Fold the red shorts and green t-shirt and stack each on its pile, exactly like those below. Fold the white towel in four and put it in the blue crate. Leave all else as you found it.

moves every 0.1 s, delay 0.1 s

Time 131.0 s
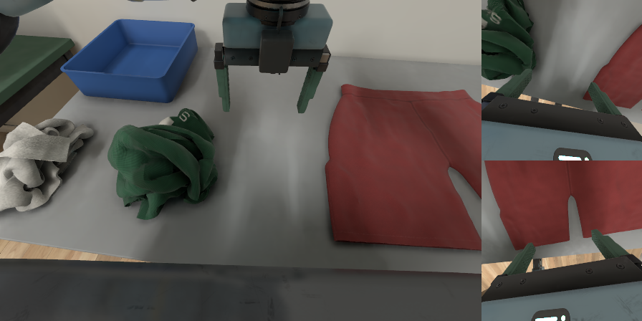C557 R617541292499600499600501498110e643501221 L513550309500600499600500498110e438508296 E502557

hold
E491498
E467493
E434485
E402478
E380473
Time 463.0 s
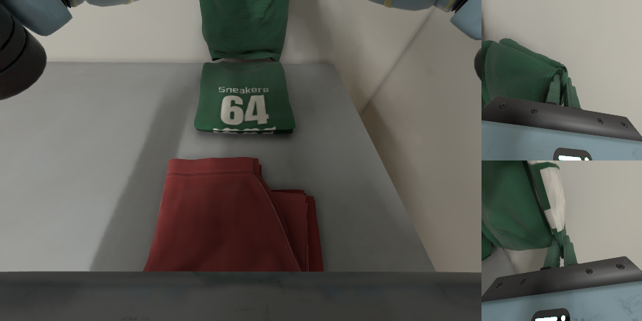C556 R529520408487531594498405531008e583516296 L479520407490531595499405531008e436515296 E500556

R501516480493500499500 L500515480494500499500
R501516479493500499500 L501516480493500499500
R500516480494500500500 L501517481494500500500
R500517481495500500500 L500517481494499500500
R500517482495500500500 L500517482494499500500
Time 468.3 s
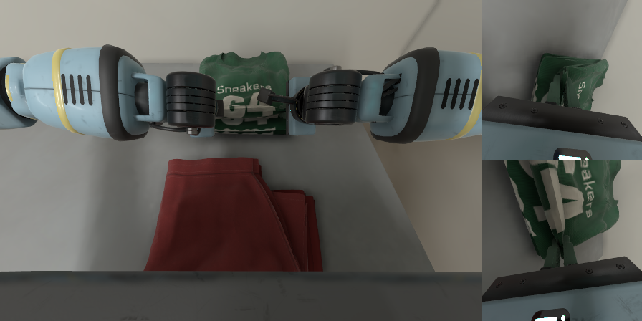C556 R531582344488571570495430571008e612532287 L481582343491571570497430571008e410532293 E500556

R500501499 L500500499502500500500
R500497503 L500496504
R500499503499500500500 L500497504
R500498501 L500498501e500496500
R500498494 L500498493e501496500
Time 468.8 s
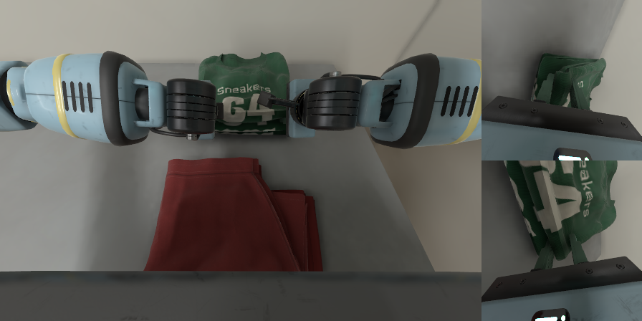C556 R531581344488569571495428569030e612533287 L481581343491569571498428570030e410533292 E500556

R500496487500500500503 L500496486e499495499
R500493482 L500493482
R500491480500500500505 L500491480500500500505
R501489481 L500489481
R502486483 L499486484
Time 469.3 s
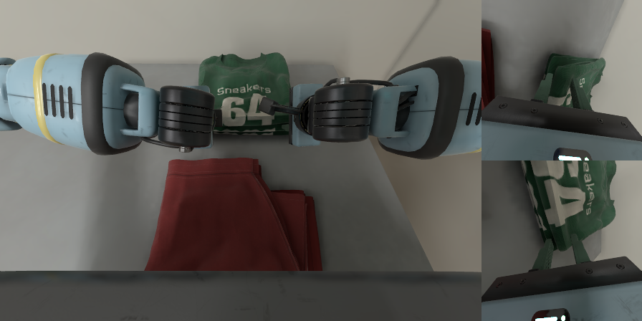C556 R531578336488569571495428569035e614532286 L481578334491569572498428569035e410531292 E500556

R504484485 L496484485
R506481487500500500504 L494481487500500501503
R509479490 L492479489
R510480492 L490480492
R509481495e510487490 L490481495e494495495
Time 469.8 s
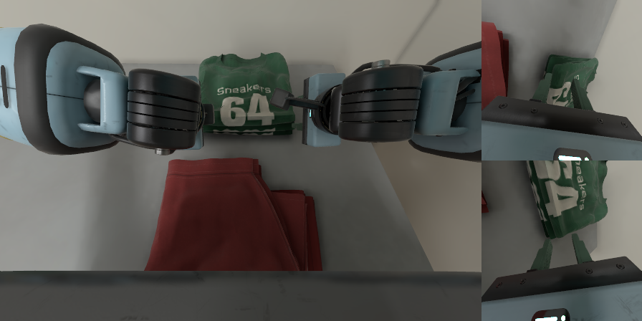C556 R535568329488569571495428569039e618527282 L478568327491569572498428569038e407525291 E500556

R508484497 L491484496e492491494
R505490498 L495490498e495491496
Le498494498
hold
hold
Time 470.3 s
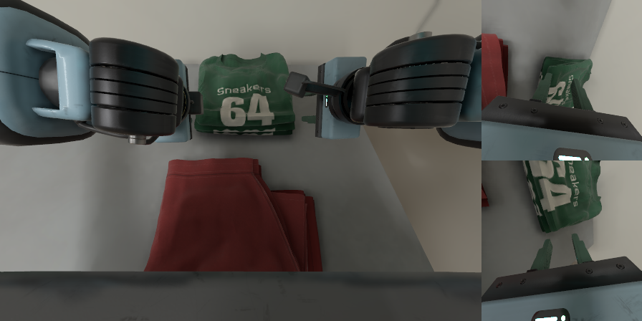C556 R537562327488569571495428569039e621522279 L475562325490569571498428570038e403521288 E500556

hold
R500500500
R500498505501500500506 L501499505501500500506
R498495514503501500500 L502495514503500500500
R497493521504501500506 L503493521504500499509
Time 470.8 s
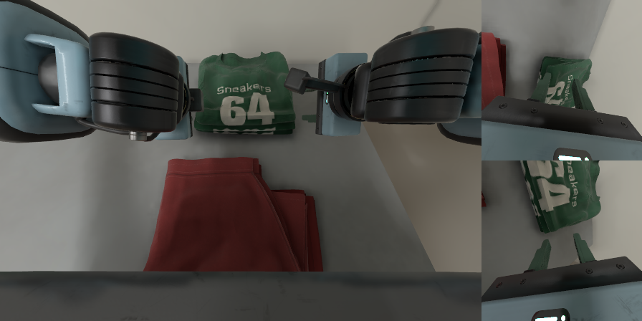C556 R537561329488568572495427568045e621522279 L475561327491568572498427569044e403520288 E500556

R497491525505501500500 L504491525505500499500
R497490528506501500508 L505490527506501500508
R496489530507501500500 L505490530507501500500
R495490533508501500509 L505490533508501500509
R495490535508502500500e487499509 L505490535508501500500
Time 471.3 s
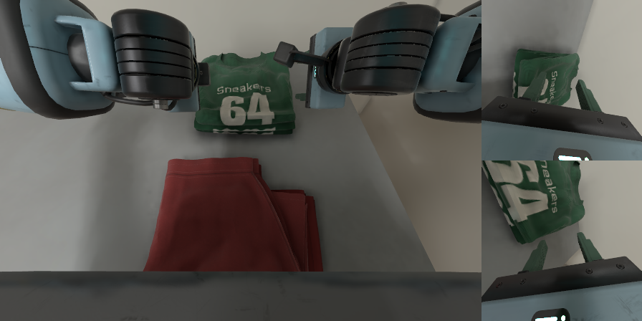C556 R535556344490560579496420560066e617522282 L478556342492560579498420560065e405520289 E500556

R496491537508502500509e487500509 L505491537508501499509
R496491538509501500500e487502509 L505492538509501499500e510500504
R496494539509501500510e486504510 L504493539509501500510
R496494540509502500500 L504492540509501500500
R496496540509502500506 L503496541509501499506
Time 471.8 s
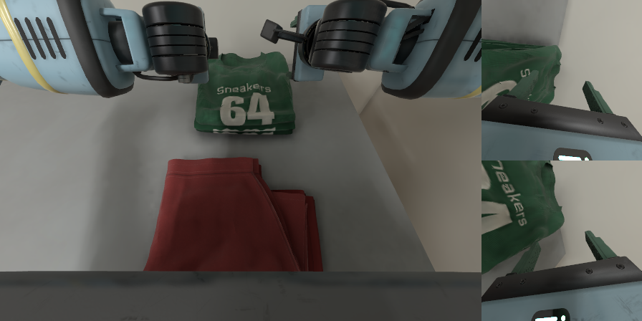C556 R532552365492547588498412547087e609523287 L480552364493547588499412547087e410521291 E500556

R496497541509501500500 L503497542509501499500
R497498542509501500505 L503499542509501500505
R497499543509501500500e479507510 L502499542509501500500
R496500543509501500504 L502500542509501500505
R496501540509501499500 L502501541509502499500
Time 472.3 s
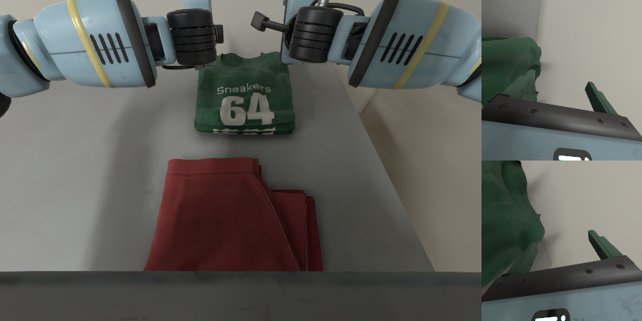C556 R530550389495531595499405531102e598528293 L481550387494531595499405531103e418526295 E500556

R497503537509501500504 L502503537509502499504
R498503533508501500500 L501504533508501500500e520504504
R499503528507501500504 L502505528507501500503e524489503
R499504523507500500500 L502503523506501499500e524483501
R499508518505500500500 L500507518504501499500e523489502
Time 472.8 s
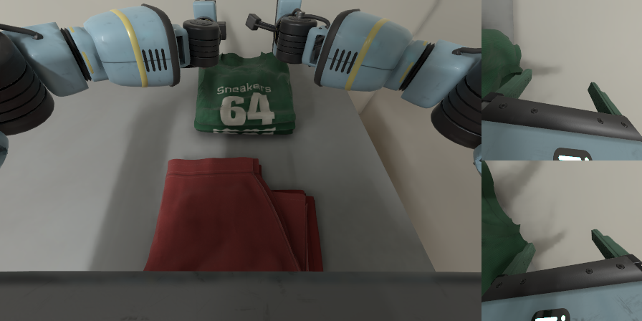C556 R528552407497517599499401517110e585535298 L482552406496517599500401517110e429529297 E500556

R500517514 L499516514502500500500e520499501
R500518509 L500518509e515505501
R500515503 L500514503e510503502
R500511500 L500512500e504501499
R500511500 L500512499e505501500
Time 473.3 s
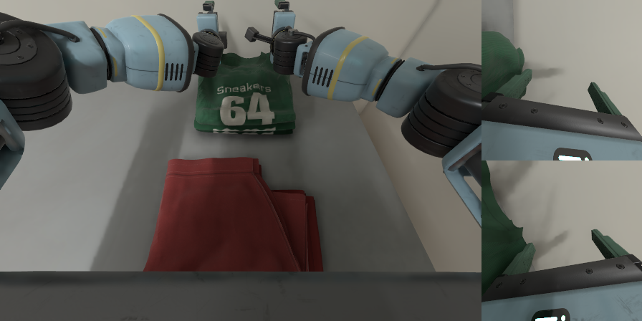C556 R528560413497514599499401514110e578541299 L481560411497514599500401514110e439527298 E500556

R500514500 L500515500e507502500
R500515500 L500514501e508502500
R500513500 L500513500e507502500
R500511500 L501512499e506501499
R500508500 L500508500
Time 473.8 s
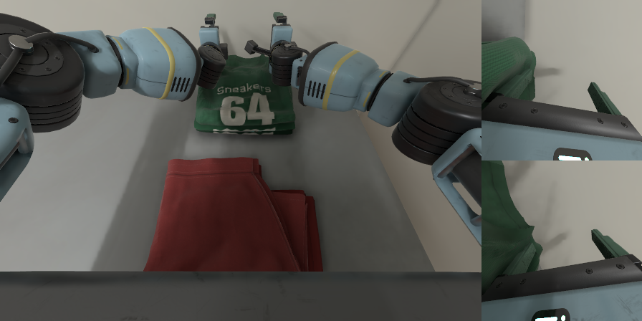C556 R528566413497514599499401514110e577545298 L481567411497514599500401514110e442528298 E500556

L500504500
hold
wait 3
R500490500 L500492500
R500478500 L500479499
R500469499 L500470498
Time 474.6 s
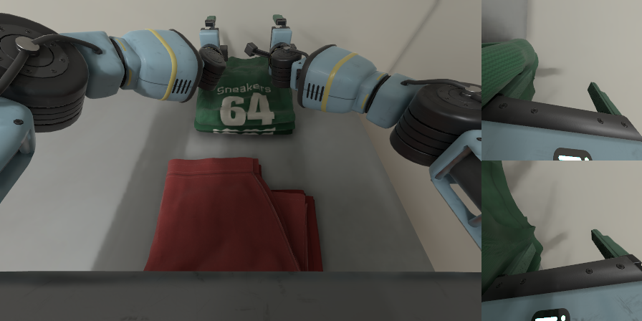C556 R528565413497514599499401514110e578543298 L481565411497514599500401514110e442526298 E500556

R500468497500500500496 L500468498500500500496
R500473495498500500500e508479499 L500473496498500500500
R502480492495499500496 L499479492495500500495
R504483486493499500500 L497483486493499500500
R506485480493499501495 L495485480493499500496
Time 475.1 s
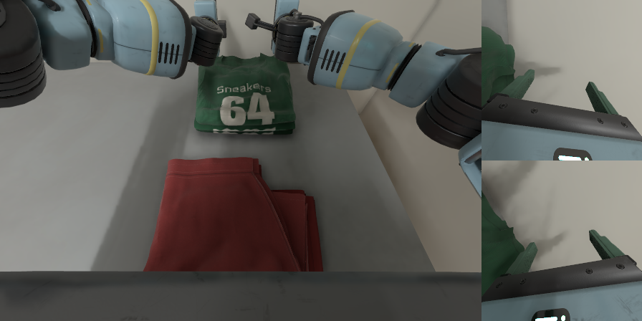C556 R528551410496517598499402517102e582535298 L481551409497518598500402518101e439516296 E500556

R507487473493499501500 L493488473492499500500e476479492
R509491469492499500496 L491490468492499501496e472483492
R510494467492499500500 L491492466493499500500e473485491
R510496466493499500497 L492495466494499500497e473489490
R510498469495499500500 L492498468495499500500e476492491
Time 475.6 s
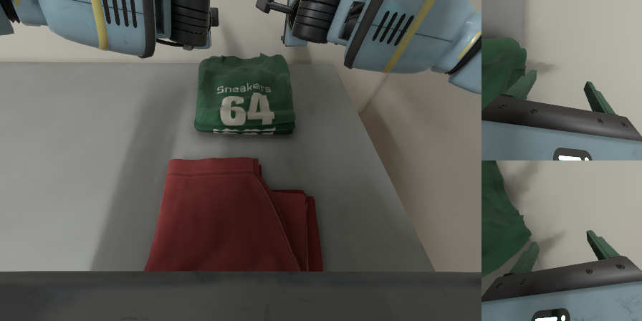C556 R533545395494531595499405531093e596526294 L477545393495531595499405531093e427505291 E500556

R508500474496500500500 L493499473496499500500
R504500485497500500500 L496500485497499500500
R501501495 L498501496
hold
hold
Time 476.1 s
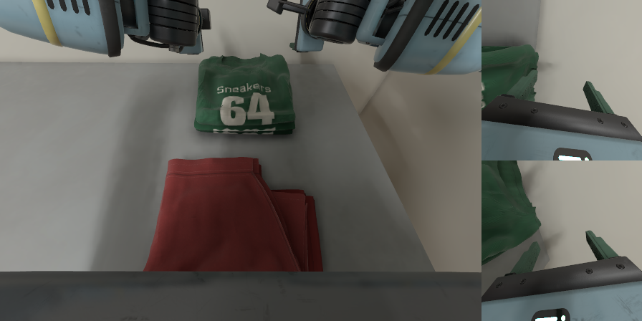C556 R536544384493537593499407537090e604523290 L475544382493537593499407537090e419501288 E500556

hold
hold
E508499
E532493
E565486
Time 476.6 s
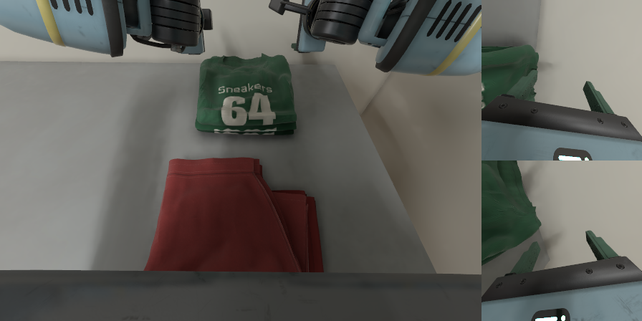C556 R539544383495537593499407537090e605524288 L477545383495537593499407537090e420501289 E501556

E593480
E606477
E599479
E573485
hold
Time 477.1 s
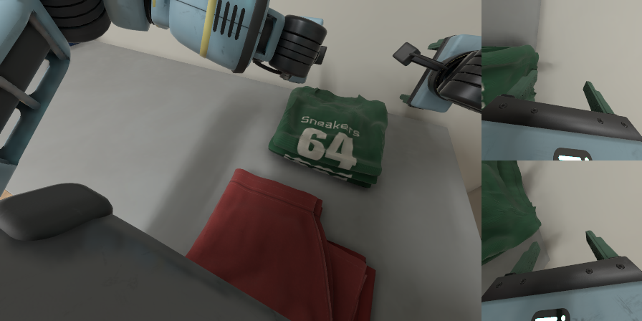C550 R606546348539537584517407533090e620526233 L551547376539537584517407533090e457503320 E529550

hold
hold
hold
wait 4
B500501500
B500503500
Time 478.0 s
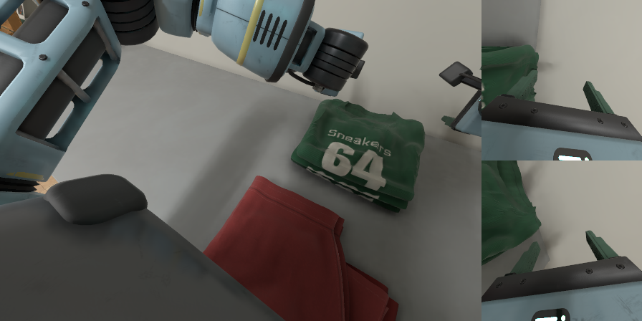C549 R617547337547537580520407532090e620526221 L565547370547537580520407532090e466504324 E534549

B499504500
B499505500
B499506500
B499507500
B499508500
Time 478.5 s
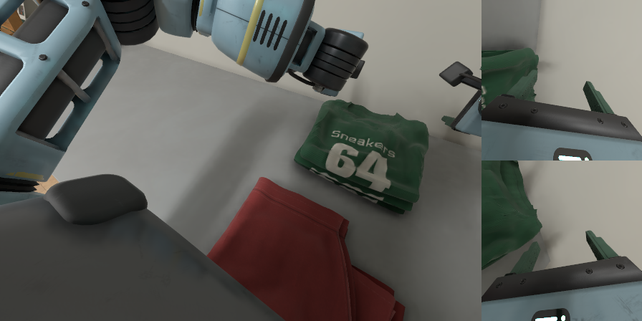C549 R617547337547537580520407532090e620526221 L565547370547537580520407532090e466504324 E534549

R500500500 B499509500
B499510500
B499512500
B499513500
B498514500
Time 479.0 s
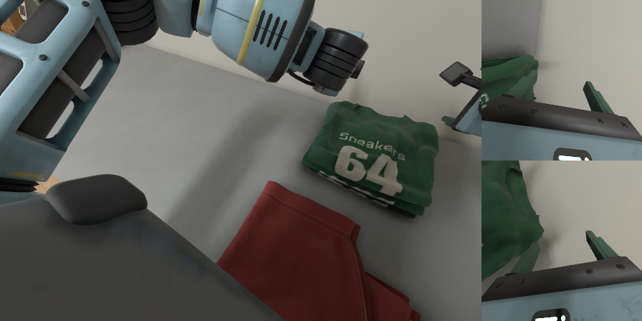C549 R617547337547537580520407532090e620526221 L565547370547537580520407532090e466504324 E534549

B498515500
B498516500
B498517500
B498518500
B498519500
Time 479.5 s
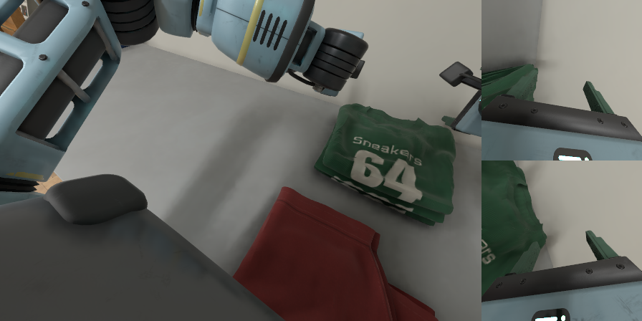C549 R617547337547537580520407532090e620526221 L565547370547537580520407532090e465504324 E534549

B497521500
B497522500
B497522500
B497523500
B497524500
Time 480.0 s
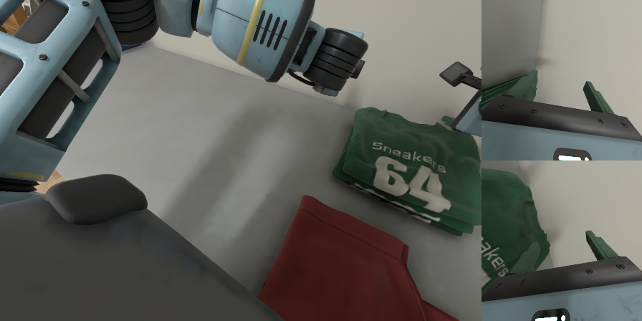C549 R617547337547537580520407532090e621526221 L565547370547537580520407532090e467504324 E535549

B497525500
B497527500
B497528500
B497528500
B496528501
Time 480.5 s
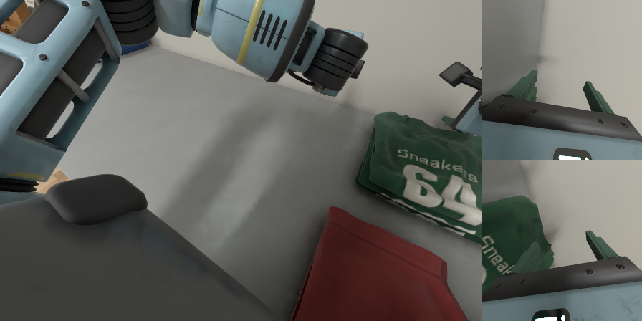C549 R617547337547537580520407532090e620526221 L565547370547537580520407532090e466504324 E535549

B496529501
B496531500
B496532500
B496532500
B497532500
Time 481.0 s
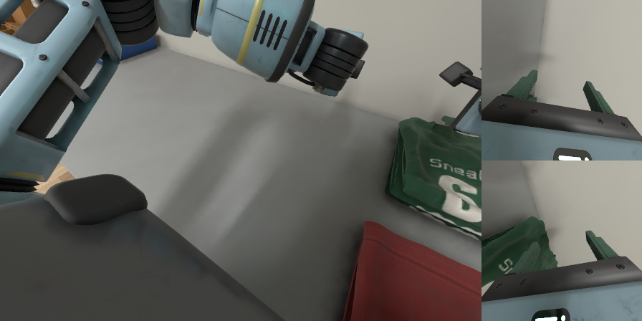C549 R617547337547537580520407532090e622526220 L565547370547537580520407532090e467504323 E534549

B496533500
B496534500
B496535500
B496536500
B495536500
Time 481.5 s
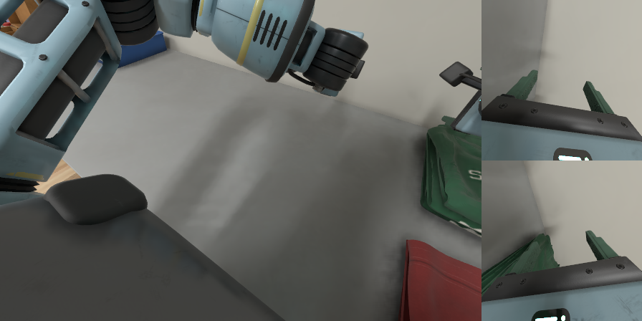C549 R617547337547537580520407532090e622526220 L565547370547537580520407532090e467504323 E535549

B495536500
B496537500
B496538500
B495538500
B495538500
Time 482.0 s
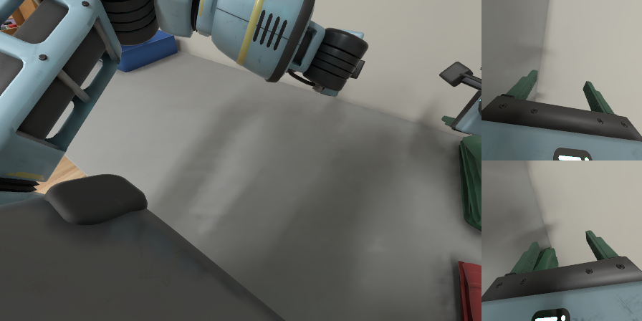C549 R617547337547537580520407532090e622526220 L565547370547538580520407532090e467504323 E534549

B495538500
B495539500
B495540500
B496540500
B496540500
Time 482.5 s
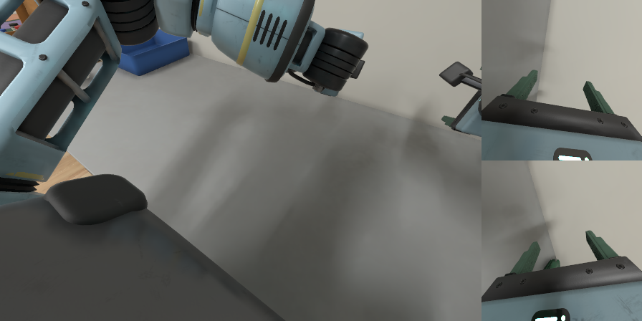C549 R617547337547537580520407532090e620526221 L565547370547537580520407532090e466504324 E534549

B495540500
B495540500
B495540501
B495540501
B495541500
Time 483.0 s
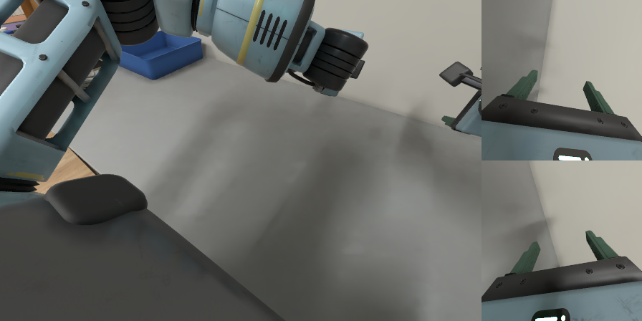C549 R617547337547537580520407532090e622526220 L565547370547537580520407532090e468504323 E535549

B495541500
B495541500
B495541500
B495541500
B495540500
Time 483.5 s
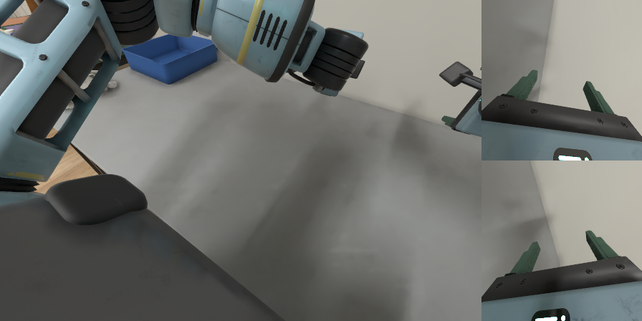C549 R617547337547537580520407532090e622526220 L565547370547537580520407532090e468504323 E534549

B495540500
B495540500
B495540500
B495540500
B495540500
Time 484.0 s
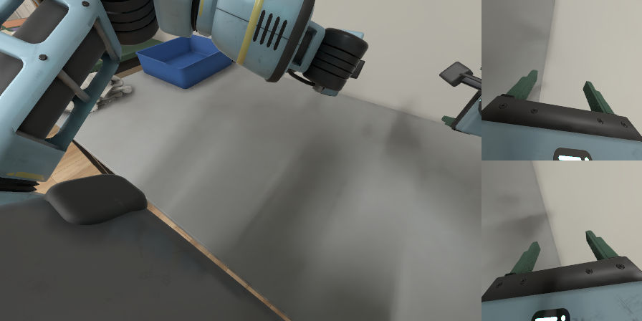C549 R617547337547537580520407532090e622526220 L565547370547537580520407532090e468504323 E534549

B495539500
B495539500
B496539500
B496538500
B495537500
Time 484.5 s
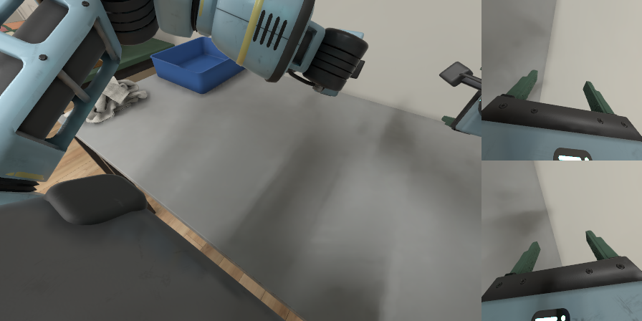C549 R617547337547537580520407532090e620526221 L565547370547537580520407532090e466504324 E535549

B495537500
B496537500
B496537501
B495536501
B495535500
